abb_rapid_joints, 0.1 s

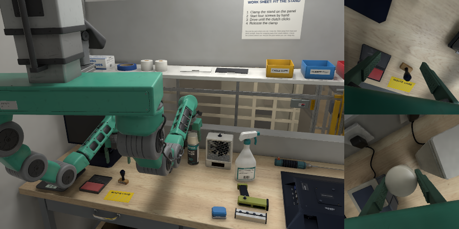R joints 10 39 16 57 138 116 152, 675 -373 153, 28 -11 -95, -37 -93 0, 64. L joints -23 27 8 79 117 151 140, 513 19 93, 0 0 -100, 0 -100 0, 104. Torso joints 527. Base. Camera -754 -415 831, 93 10 -35, 10 -99 -3
T_ROB_R: MoveAbsJ [10.3,38.5,16.0,57.1,137.8,116.3,151.6], vmax, fine, tool0;
T_ROB_R: g_MoveTo 64.3;
T_ROB_L: MoveAbsJ [-22.9,27.1,8.4,78.5,117.1,151.3,140.0], vmax, fine, tool0;
T_ROB_L: g_MoveTo 104.0;
Set_torso [527.4];
Set_base [0.0,0.0,0.0];

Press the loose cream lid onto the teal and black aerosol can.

T_ROB_R: MoveAbsJ [10.3,38.3,15.6,57.1,138.3,115.4,152.1], vmax, fine, tool0;
T_ROB_R: g_MoveTo 50.4;
Set_base [-0.3,0.1,0.0];
